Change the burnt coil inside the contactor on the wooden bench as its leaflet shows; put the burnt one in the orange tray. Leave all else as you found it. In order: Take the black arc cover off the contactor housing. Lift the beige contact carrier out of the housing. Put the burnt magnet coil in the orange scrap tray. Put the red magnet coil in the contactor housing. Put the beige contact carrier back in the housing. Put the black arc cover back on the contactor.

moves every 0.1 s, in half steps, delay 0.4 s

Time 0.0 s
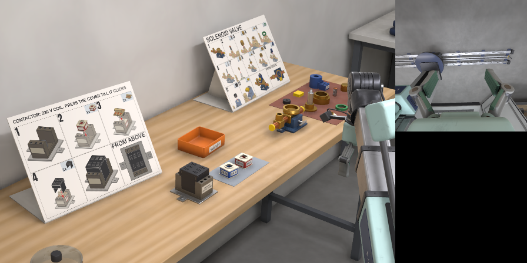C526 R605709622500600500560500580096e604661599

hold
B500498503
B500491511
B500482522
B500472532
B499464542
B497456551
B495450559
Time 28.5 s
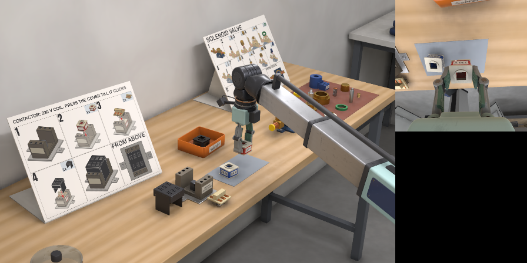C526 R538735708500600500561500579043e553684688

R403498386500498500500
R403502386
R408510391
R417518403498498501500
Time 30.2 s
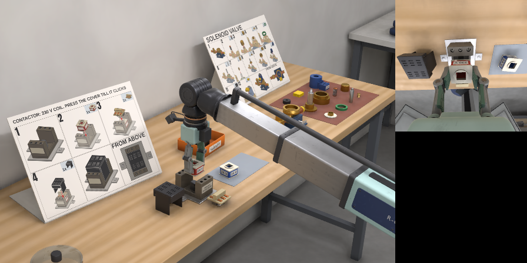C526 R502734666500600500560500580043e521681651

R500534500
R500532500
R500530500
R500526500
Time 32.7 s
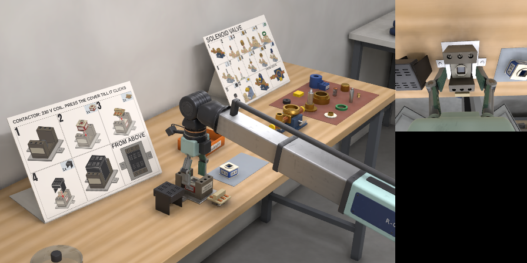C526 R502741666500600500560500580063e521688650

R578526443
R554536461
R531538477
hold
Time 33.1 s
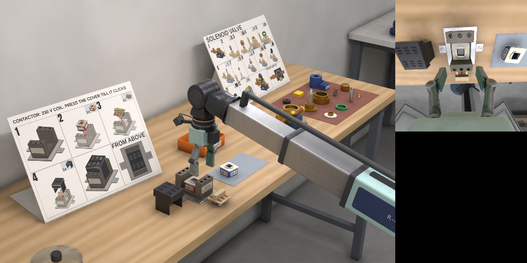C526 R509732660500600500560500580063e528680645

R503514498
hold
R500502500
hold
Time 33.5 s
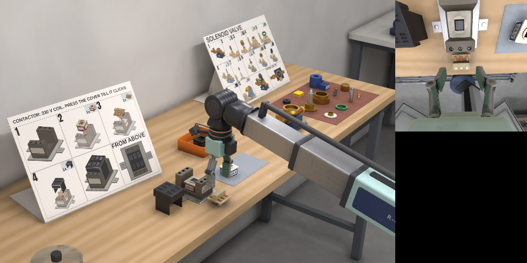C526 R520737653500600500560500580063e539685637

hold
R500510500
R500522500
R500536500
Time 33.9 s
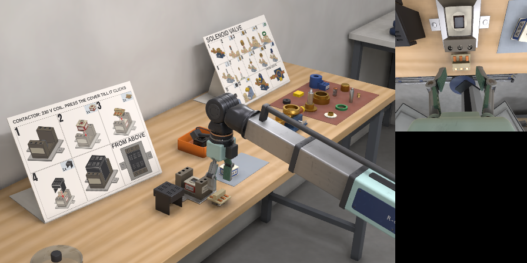C526 R520739653500600500560500580063e539686637

R500544500
R500542500
R500534500
hold
hold
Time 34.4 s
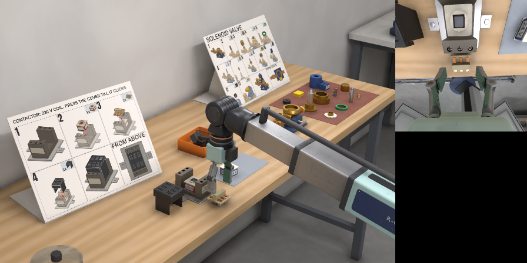C526 R520742653500600500560500580063e539689637

hold
R500502500500500500469
hold
hold
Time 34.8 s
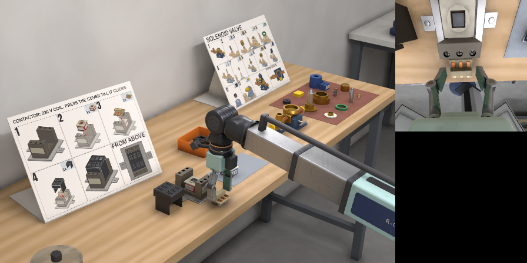C526 R520747653500600500560500580063e539694637

hold
hold
hold
hold
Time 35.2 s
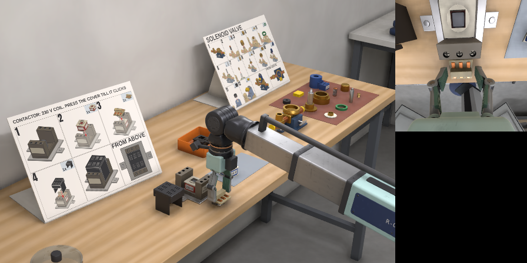C526 R520748653500600500560500580050e539694637

hold
R500488500
R500472500
R500442500
R498418501
R490400506
R475398517
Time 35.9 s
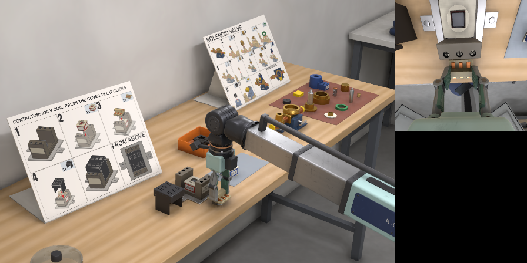C526 R520747653500600500560500580043e539694637

R450418537
R426446553
R414482562
R417508560
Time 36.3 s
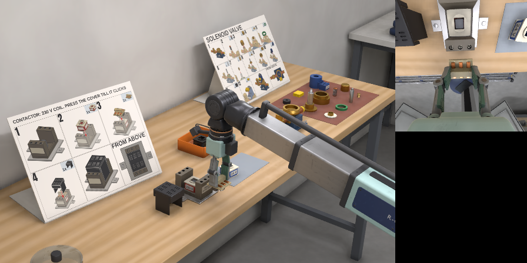C526 R519734653500600500560500580043e539684637

R439524545
R462530527
R484522512
R495512503
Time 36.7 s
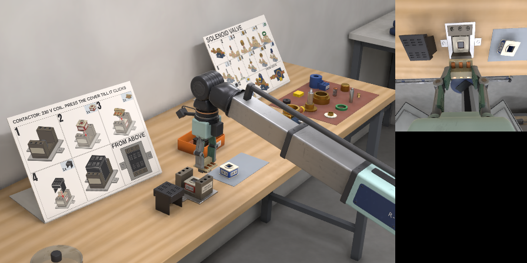C526 R508726661500600499560500580043e528674645

hold
hold
hold
R500510500
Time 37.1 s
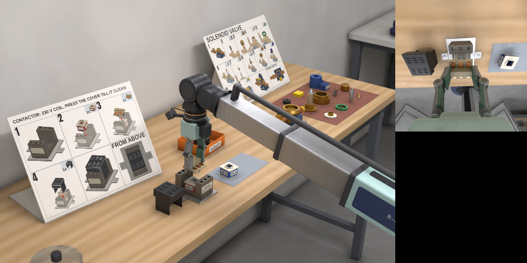C526 R502730666500600500560500580043e521678651

R501522502
R501532502
R501536502
R500534500
R500528500
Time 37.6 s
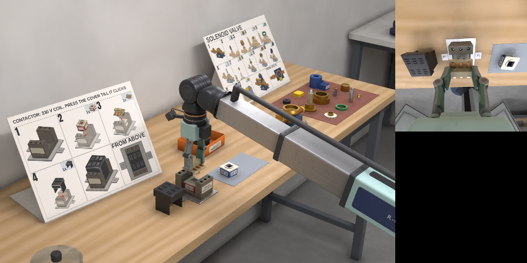C526 R502731666500600500560500580043e521679651

R500516500
R500508500
hold
hold
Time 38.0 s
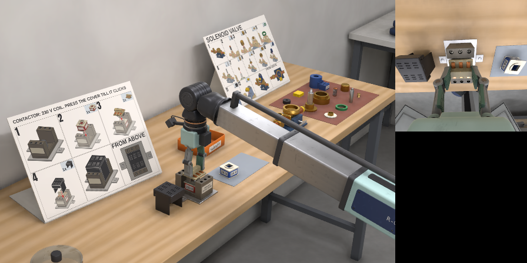C526 R502737666500600500560500580043e521684651

R500502500500500500520
hold
hold
hold
hold
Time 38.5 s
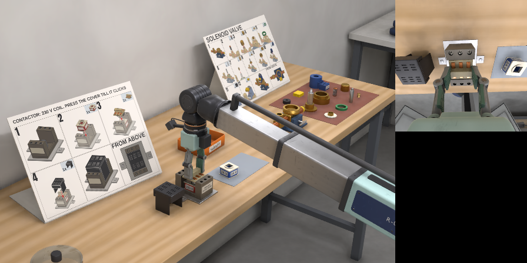C526 R502738666500600500560500580043e521685651

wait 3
R500490500
R499478498
R497460495
R490448487500500500517
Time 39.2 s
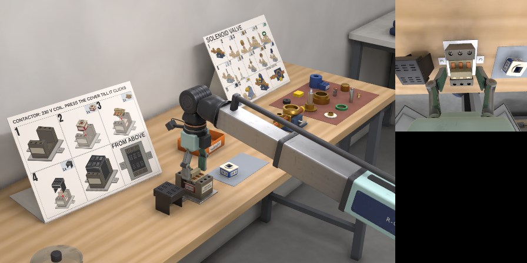C526 R502739666500600500560500580063e521686651

R475448466
R457458442
R441476419
R432490408
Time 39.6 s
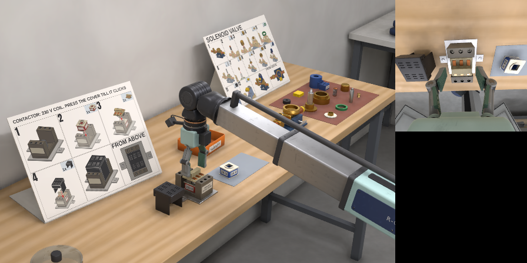C526 R501735666500600500560500580063e521683650

R435508409
R443522420
R459530443
R476530468
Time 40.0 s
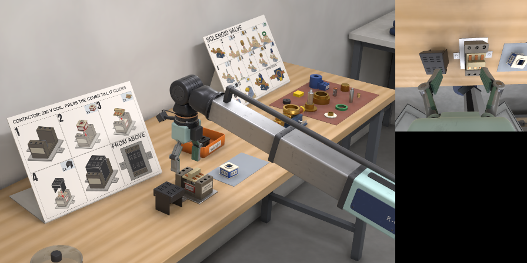C526 R494728656500600500560500580080e515677644

R489522485
hold
hold
hold
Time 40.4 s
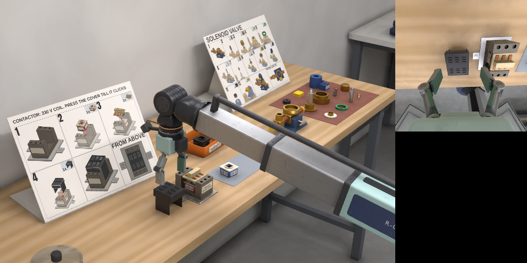C526 R485731644500600500560500580080e507679632

hold
R500512500
R500526500
R500546500
R500556500
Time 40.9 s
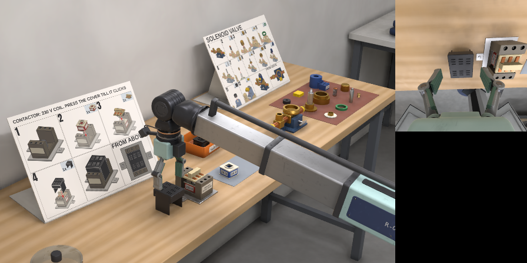C526 R485734643500600500560500580080e506681630

R500552500
R500540500
R500524500
hold
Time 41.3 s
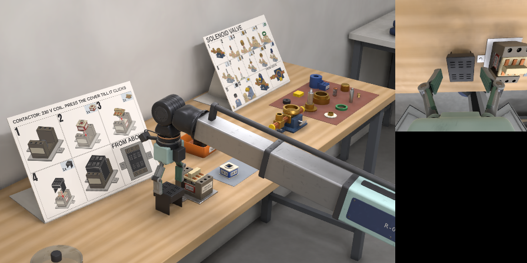C526 R485738643500600500560500580080e506684630

hold
R500500500500500500466
hold
hold
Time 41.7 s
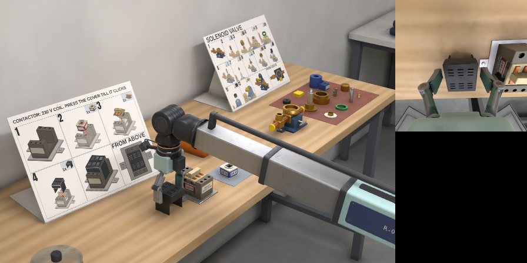C526 R485745643500600500560500580080e506691630

hold
hold
hold
hold
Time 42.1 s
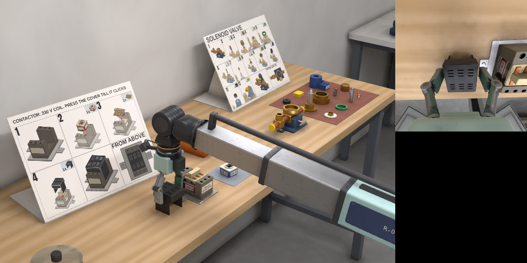C526 R485745643500600500560500580066e506691630

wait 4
R497502499
hold
hold
R500490500
R500476500
R500448500
R501422502
R502404503
R508398509
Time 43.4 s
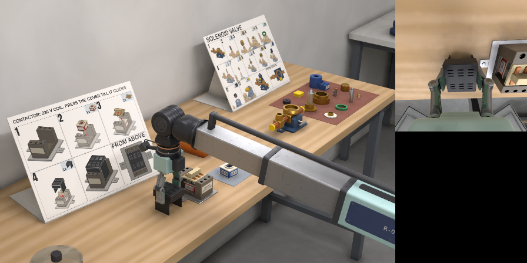C526 R484745643500600500560500580057e505691630

R523408531
R540428556
R558456579
R566478593
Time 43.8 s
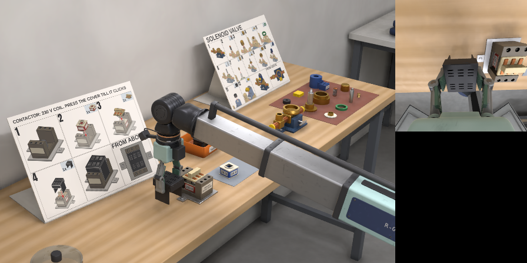C526 R484734643500600500560500580057e505681630

R569502594
R561518585
R543528561
R526528536
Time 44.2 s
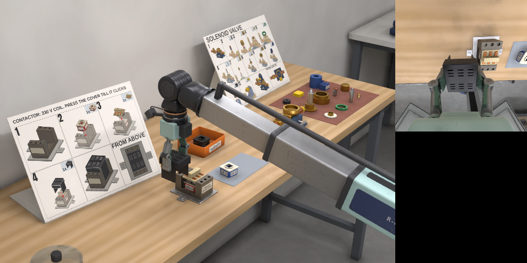C526 R490721650500600500560500580057e510670637

R511520515
hold
R501504502
hold
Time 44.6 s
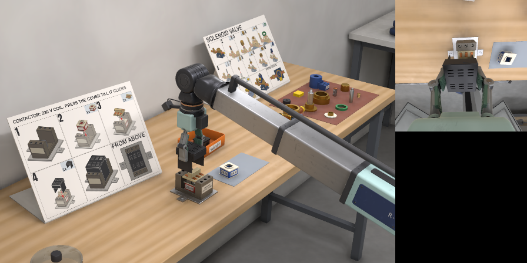C526 R500723664500600499560501580057e519671649

hold
hold
R502512499
R502522499
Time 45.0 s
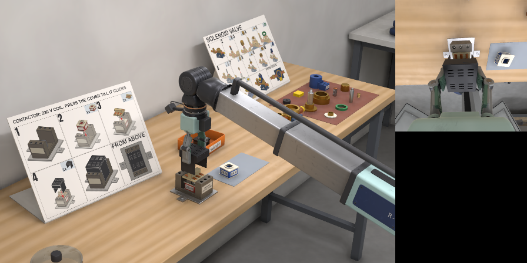C526 R501725666500600500560500580057e520674651

R502532499
R500534500
R500534500
R500532500
R500530500
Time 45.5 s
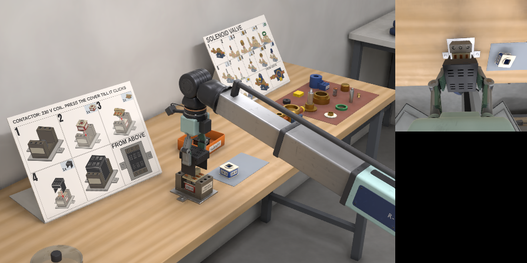C526 R502727666500600500560500580057e520675651

R500530500
R500532500
R500532500
R500530500
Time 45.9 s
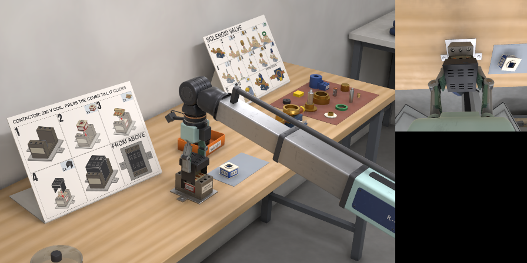C526 R502733666500600500560500580057e520680651

R500530500
R500528500
R500526500
R500522500
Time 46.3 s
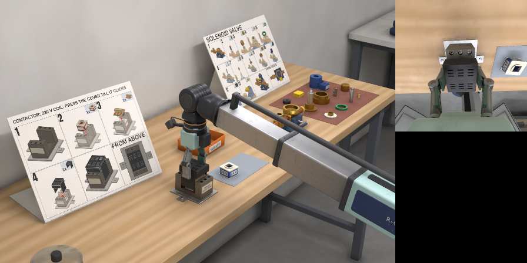C526 R502738666500600500560500580057e521685651

hold
hold
R500516500
R500508500
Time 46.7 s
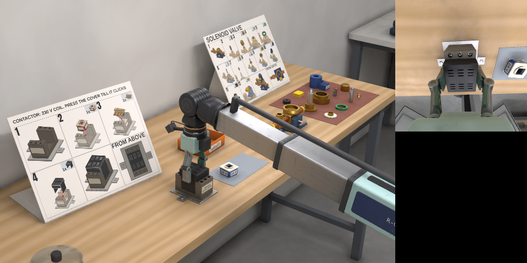C526 R502741666500600500560500580057e520688651

R500502500
R500498500
R500496500
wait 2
R500496500500500500529
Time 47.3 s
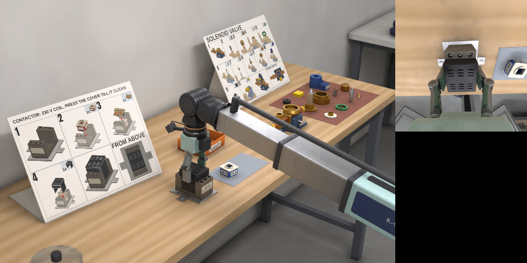C526 R502741666500600500560500580057e521687651

hold
hold
hold
hold
hold
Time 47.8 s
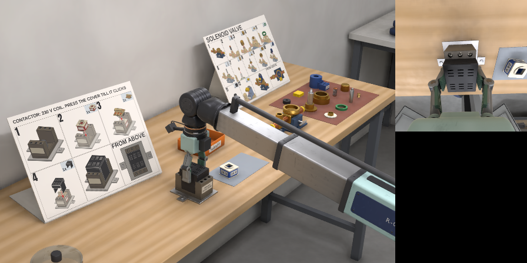C526 R502741666500600500560500580057e521687651

R500494500
R500482500
R500456500
R500426500
R508400493
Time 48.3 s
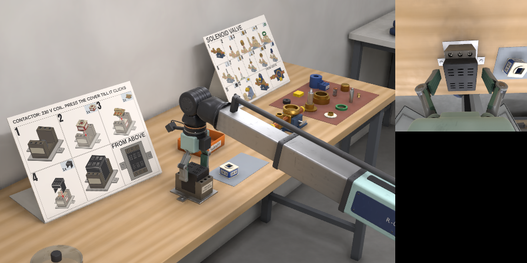C526 R502740666500600500560500580086e521687651

R524388481
R545400466
R567426452
R570456450
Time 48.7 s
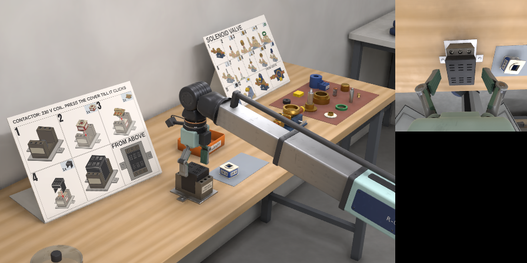C526 R502734666500600500560500580086e521682651

R561480457
R539494472
R520498486
hold
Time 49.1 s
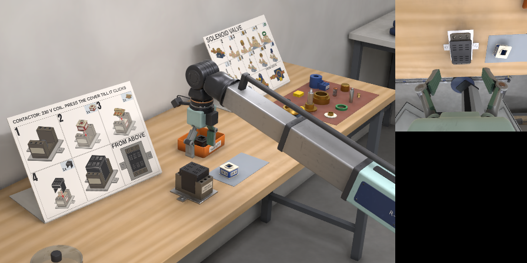C526 R508718662500600500560500580086e526667646

hold
hold
hold
hold
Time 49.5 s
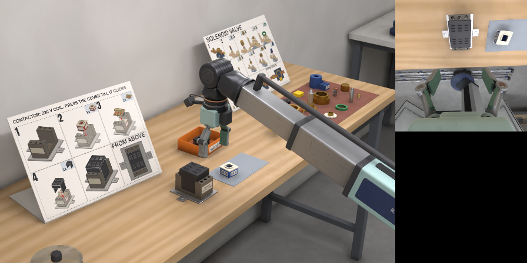C526 R515715656500600500560500580086e534665641

hold
hold
hold
hold
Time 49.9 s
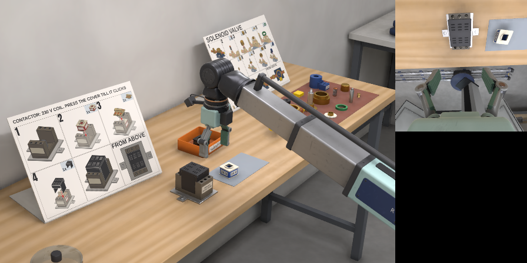C526 R516715656500600500560500580086e534665641

hold
hold
hold
hold
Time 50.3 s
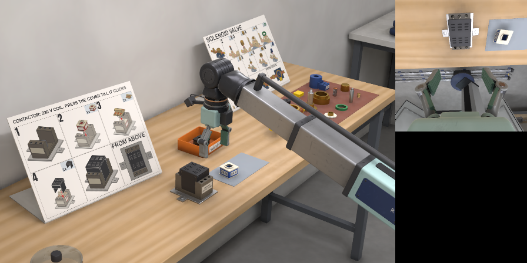C526 R516715656500600500560500580086e534665641

done
